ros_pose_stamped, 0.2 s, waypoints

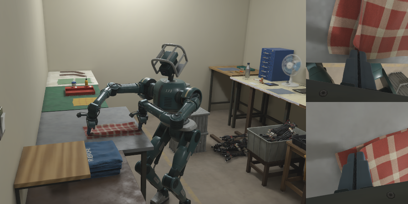R 614 -239 841, -3 -36 -93, -48 -81 33, 2. L 301 -51 841, -13 -29 -95, -50 -81 32, 2. Base. Camera 1716 1321 1639, -72 -63 -29, -67 74 2
right_pose: {position: {x: 0.6136, y: -0.2391, z: 0.8414}, orientation: {x: 0.951, y: -0.248, z: 0.033, w: 0.181}}
right_gripper: {position: 0.0019}
left_pose: {position: {x: 0.3014, y: -0.0506, z: 0.8412}, orientation: {x: 0.950, y: -0.265, z: -0.025, w: 0.161}}
left_gripper: {position: 0.0015}
base: {forward: 0.0000, left: 0.0000, turn_left: 0.000}

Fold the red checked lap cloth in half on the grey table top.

right_pose: {position: {x: 0.6009, y: -0.2618, z: 0.8943}, orientation: {x: 0.951, y: -0.248, z: 0.033, w: 0.179}}
right_gripper: {position: 0.0000}
left_pose: {position: {x: 0.2898, y: -0.0714, z: 0.8900}, orientation: {x: 0.950, y: -0.265, z: -0.025, w: 0.162}}
left_gripper: {position: 0.0000}
base: {forward: -0.0004, left: -0.0006, turn_left: -0.001}
